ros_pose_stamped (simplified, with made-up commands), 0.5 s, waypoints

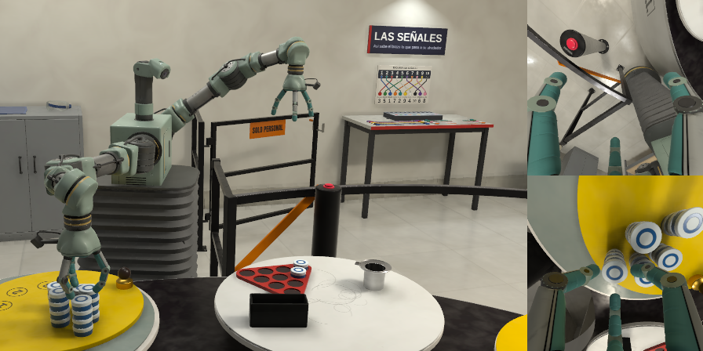R 18 -816 220, 0 0 -100, 38 92 0, 52, tips 0 -34 147, 29 17 147, -30 17 147. L 560 102 500, 0 0 -100, 0 -100 0, 142, tips 0 82 147, 71 -41 147, -71 -41 147. Base. Camera 394 -2067 837, 3 97 -26, 100 -2 4
right_pose: {position: {x: 0.0180, y: -0.8164, z: 0.2196}, orientation: {x: -0.194, y: -0.981, z: -0.001, w: 0.001}}
right_gripper: {position: 0.0520}
right_thumb: {thumb_x: 0.0000, thumb_y: -0.0339, thumb_z: 0.1468}
right_index: {index_x: 0.0294, index_y: 0.0168, index_z: 0.1465}
right_middle: {middle_x: -0.0298, middle_y: 0.0170, middle_z: 0.1465}
left_pose: {position: {x: 0.5597, y: 0.1018, z: 0.5001}, orientation: {x: -1.000, y: 0.000, z: 0.001, w: 0.001}}
left_gripper: {position: 0.1421}
left_thumb: {thumb_x: 0.0000, thumb_y: 0.0820, thumb_z: 0.1466}
left_index: {index_x: 0.0711, index_y: -0.0410, index_z: 0.1465}
left_middle: {middle_x: -0.0711, middle_y: -0.0410, middle_z: 0.1465}
base: {forward: 0.0000, left: 0.0000, turn_left: 0.000}

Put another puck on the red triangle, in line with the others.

right_pose: {position: {x: 0.0191, y: -0.8175, z: 0.1863}, orientation: {x: -0.194, y: -0.981, z: 0.002, w: -0.001}}
right_gripper: {position: 0.0525}
right_thumb: {thumb_x: 0.0000, thumb_y: -0.0341, thumb_z: 0.1469}
right_index: {index_x: 0.0297, index_y: 0.0170, index_z: 0.1466}
right_middle: {middle_x: -0.0299, middle_y: 0.0168, middle_z: 0.1468}
left_pose: {position: {x: 0.5597, y: 0.1016, z: 0.5002}, orientation: {x: -1.000, y: 0.000, z: 0.000, w: 0.001}}
